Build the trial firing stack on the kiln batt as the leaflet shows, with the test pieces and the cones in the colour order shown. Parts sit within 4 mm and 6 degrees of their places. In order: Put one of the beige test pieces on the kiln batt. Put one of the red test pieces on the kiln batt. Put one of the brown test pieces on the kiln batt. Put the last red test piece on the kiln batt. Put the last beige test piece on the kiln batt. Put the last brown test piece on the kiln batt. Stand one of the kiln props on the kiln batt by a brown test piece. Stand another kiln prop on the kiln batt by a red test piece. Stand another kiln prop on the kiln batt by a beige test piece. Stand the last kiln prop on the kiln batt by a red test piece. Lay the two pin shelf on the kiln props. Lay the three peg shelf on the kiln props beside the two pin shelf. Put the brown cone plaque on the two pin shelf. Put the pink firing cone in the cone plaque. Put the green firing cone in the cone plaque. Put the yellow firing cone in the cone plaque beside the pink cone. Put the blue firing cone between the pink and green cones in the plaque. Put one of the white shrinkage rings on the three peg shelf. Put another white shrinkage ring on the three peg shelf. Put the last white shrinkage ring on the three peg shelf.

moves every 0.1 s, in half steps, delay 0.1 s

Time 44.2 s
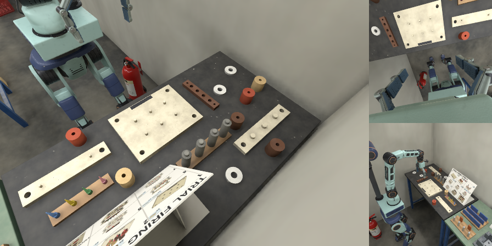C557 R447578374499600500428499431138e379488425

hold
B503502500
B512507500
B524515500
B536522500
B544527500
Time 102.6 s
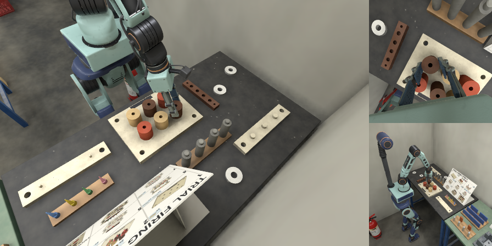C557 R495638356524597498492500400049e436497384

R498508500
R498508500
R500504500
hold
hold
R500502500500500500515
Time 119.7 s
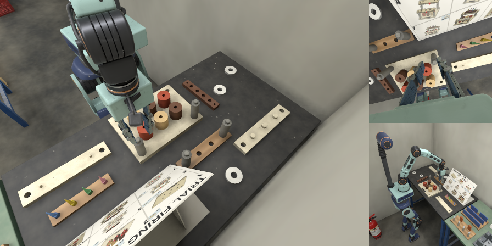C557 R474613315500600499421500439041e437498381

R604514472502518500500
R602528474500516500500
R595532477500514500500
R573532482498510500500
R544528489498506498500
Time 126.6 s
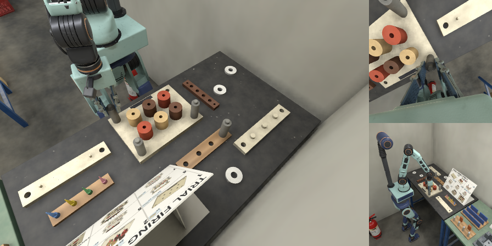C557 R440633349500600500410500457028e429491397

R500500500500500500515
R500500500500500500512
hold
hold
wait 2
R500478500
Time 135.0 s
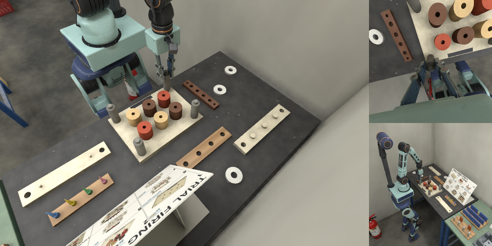C557 R485629387500600500424500435029e438489410

R500508500
R500510500
R500510500
R500510500
R500508500
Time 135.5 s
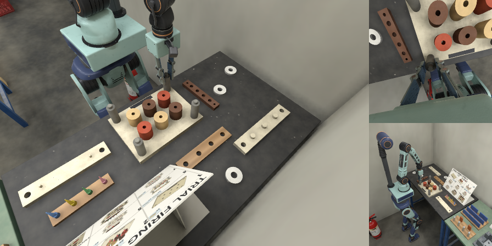C557 R485632387500600500424500435029e440490408

R500504500
hold
hold
R500502500500500500514
R500502500500500500512
hold
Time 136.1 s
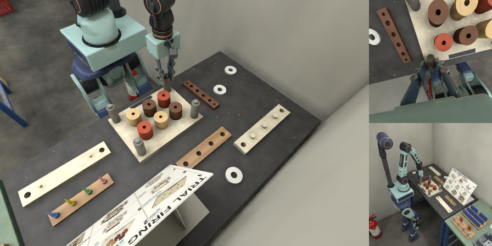C557 R485633387500600500424500435032e441490407

hold
hold
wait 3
Re507500511
hold
Re508500515
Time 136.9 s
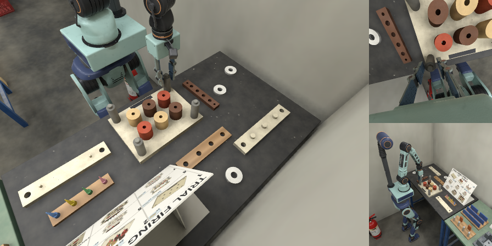C557 R485633387500600500424500435041e441490408

hold
R500498500e510500517
Re512500520
R500500500
R498500498498500502500e508502515
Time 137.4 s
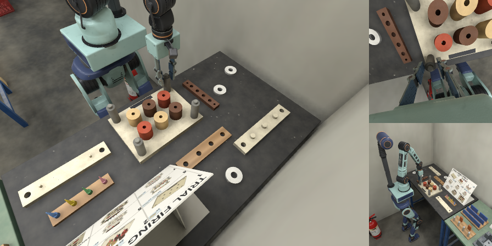C557 R485633387500600501424501435041e444490412

R498500498e510502519
Re510502519
R500488500
R500470498
R500442498500502498500
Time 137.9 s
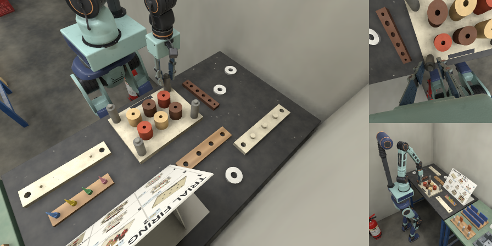C557 R485632387500600500424500435041e445490416

R498416498
R490408481500508500500
R479424453500518502537
R468460434502528502500
R457494424502534502500
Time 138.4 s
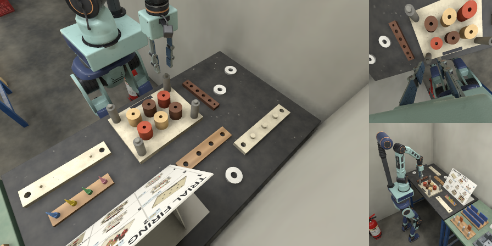C557 R483612382501600500420500441043e425487418

R445512421500538502500
R440516426498538502500
R436516428498538502500
R438516430498536500500
R436516430498536502500
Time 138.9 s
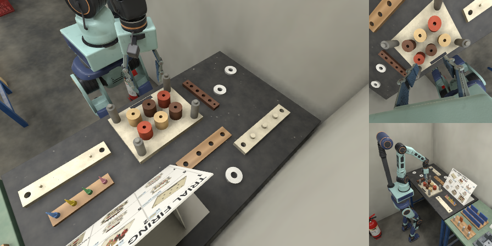C557 R469613362500600501404500470078e428487415

R436516432498538502500
R435516434498538502500e543508473
R435516434498536502500
R435516434498536502500
R435516434498536502500
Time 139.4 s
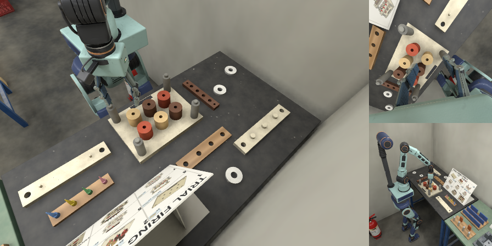C557 R452618344500600501400500505078e438490408

R435516436500536500500
R435516436500536500500
R433516434498538502500
R435516436498538502500
R437518436498536502500
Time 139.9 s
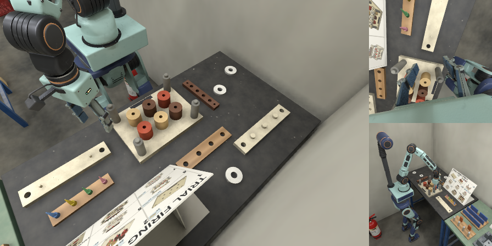C557 R435622326500600501408500539078e447496391

R437520436498536500500
R437524436498536500500e508544430
R437530438498536502500
R441546441498532502500
R446562445498528500500
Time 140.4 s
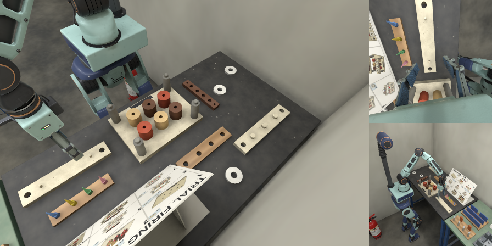C557 R418628309500600501427499568078e450508372

R462566461498518500500
R480556480498508500500
R495534493
R498514500498500502500
hold
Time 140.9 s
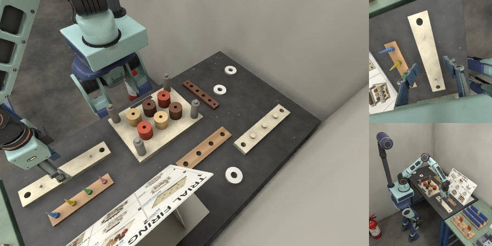C557 R409642300500600501437500578078e447519357

R502498500
hold
R500508500
R500520500
R502528500
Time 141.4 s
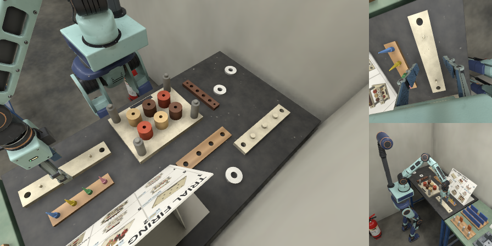C557 R409643300500600500438500578078e447519357

R502530500
R500526502500502500500
R500520500
R500512500
hold
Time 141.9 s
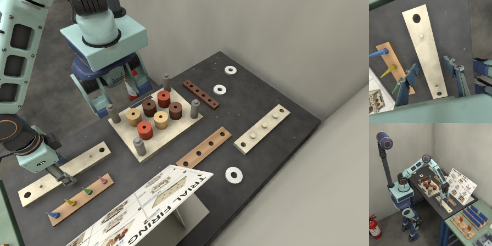C557 R409650300500600500438499579078e447523354

R500500500
R502500500500500500460
R502500500500500500460
R500500500500500500460
R500500500500500500460
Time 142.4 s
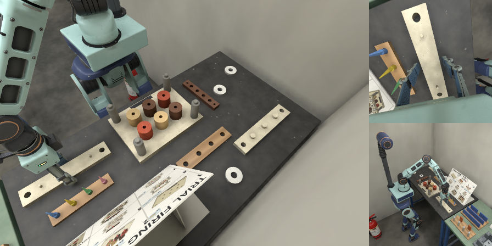C557 R410651300500600500438500579065e447523354

R500500500500500500460
R500500500500500500490
R500500500500500500490
R500500500500500500490
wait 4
R502480500
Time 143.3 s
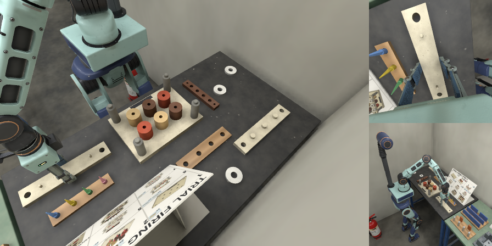C557 R410651300500600500438500579055e447523354

R506456501
R521426507
R540410517
R565414528500498500500e536450569
R581428534
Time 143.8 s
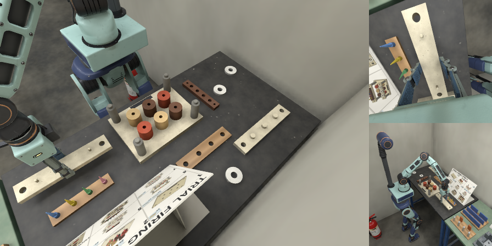C557 R414638302500600500438500579055e449515362

R592446539
R596456540500498498500
R598464542
R598466542
R602468542
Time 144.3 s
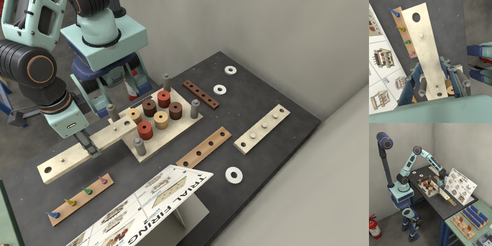C557 R438624312500600499437500578055e458505382

R600468542500498498500
R600468542
R602468544e518492552
R600472542502498498500
R603478544500496498500
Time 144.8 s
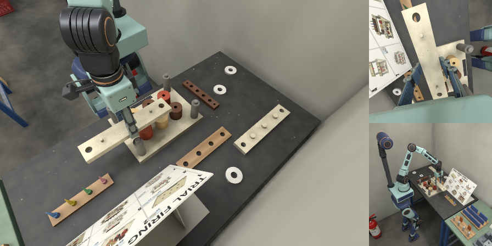C557 R464616324500600499437500577055e463500399

R600490542
R592506541
R563524528
R535532514
R510520503
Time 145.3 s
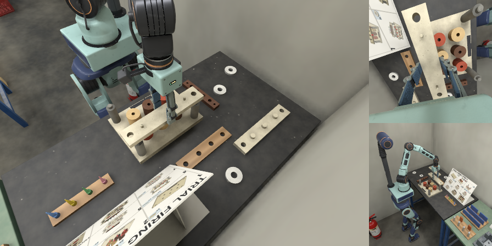C557 R488617334500600499435500576055e469502407

hold
hold
hold
R500496502
R502500504502500502500
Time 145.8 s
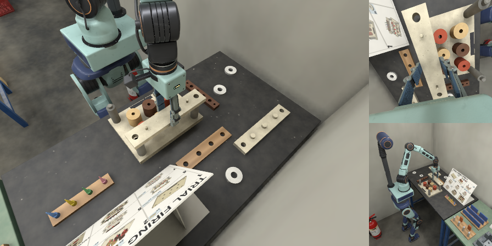C557 R490620335500600500435501576055e470503406

R501504506502502502500
R500506504
R500506502
R498504500
R500506500
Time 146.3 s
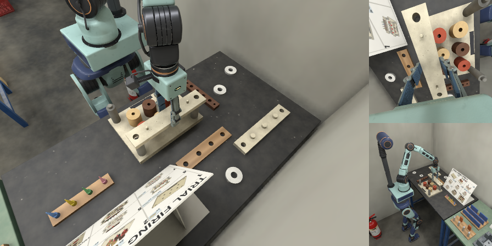C557 R490622336499600500436499577055e472504406

R500506500
R500506500
R500504500
R500504502
R500506502
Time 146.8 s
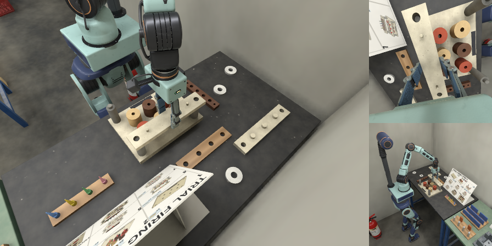C557 R490624336499600500436499577055e473505405

R500506500
hold
hold
R498502500500500500515
R498502500500500500512
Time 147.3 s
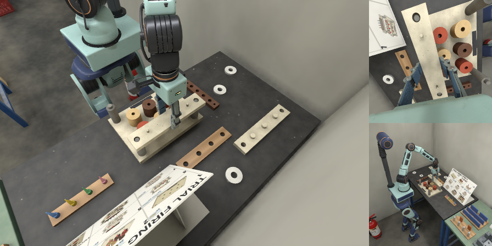C557 R490626336499600501436499577055e474505405

hold
hold
hold
hold
R500480500
R504456500
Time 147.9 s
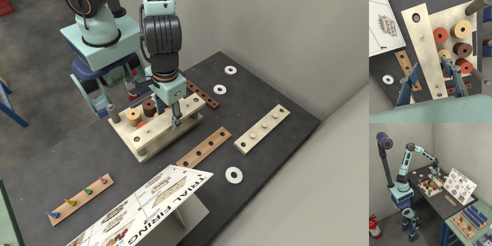C557 R490626336499600501436499577067e474505404

R530438504
R558438507500500500511
R586464508
R604494510e547534510
R613516511e560546505
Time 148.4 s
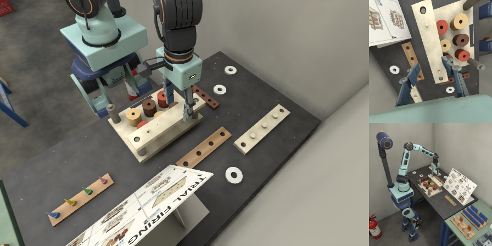C557 R501613337499600500436500577075e472503409

R613526511e559548499
R607530511500498498500e553548494
R607532511e551554494
R607532513
R607532513
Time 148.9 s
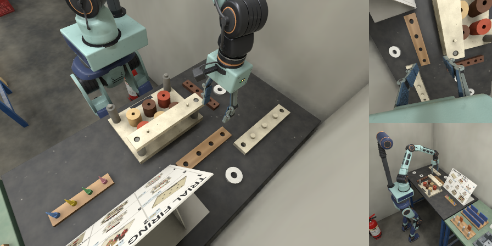C557 R530619339499600500436499577078e488517409

R607532511
R606532510
R607534511
R606536510
R600542510500498496500
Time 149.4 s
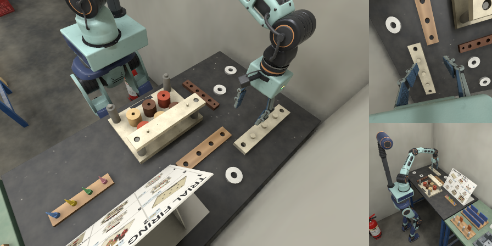C557 R559627343498600500436499577078e500537403

R590546509
R566546506
R540542503
R518526500
R508510499
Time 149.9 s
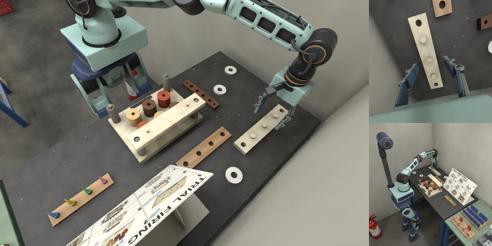C557 R579638345499600500435499576078e505562391

hold
hold
hold
hold
R497514494
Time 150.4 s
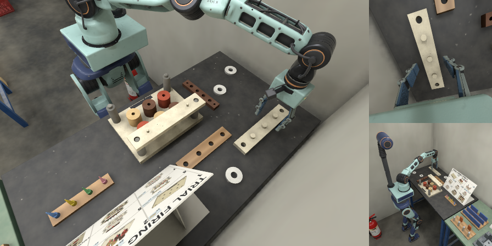C557 R580640345500600500435500576078e505564390

R493530489
R493540491500502500500
R498542498
R500534500
R500524500
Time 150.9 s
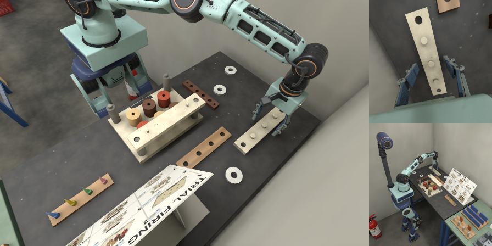C557 R579647343500600500436500577078e506566390

hold
hold
R502500500
R500500500500500500460
R500502500500500500460
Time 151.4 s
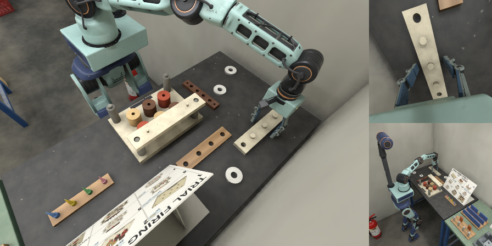C557 R579650343500600500436500577078e506568390

R500500500500500500460
R500500500500500500460
R500500500500500500460
R500500500500500500490
R500500500500500500490
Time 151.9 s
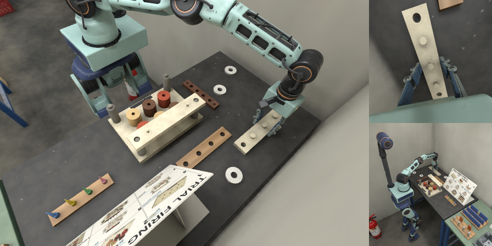C557 R579650343500600500436500577055e506568390

R500500498500500500490
hold
hold
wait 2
R500482500
R500458500
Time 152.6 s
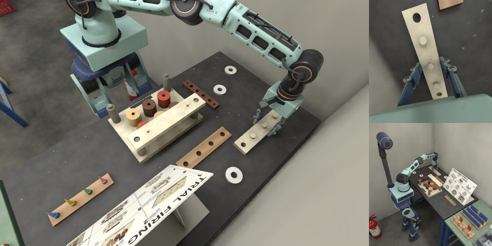C557 R579650343500600500436500577055e506568390

R500422502
R494394501
R484388502
R469392504e490416537
R448406512e485400559
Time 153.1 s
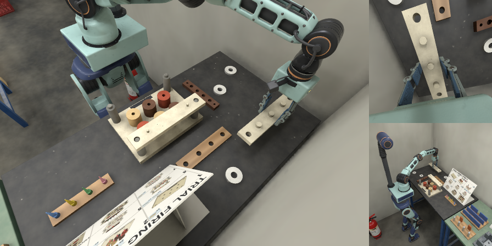C557 R577629343500600500436500577055e504556392

R430420516e474392567
R409440517e464394568
R401460521e456404561
R395480522e451414553
R395490522
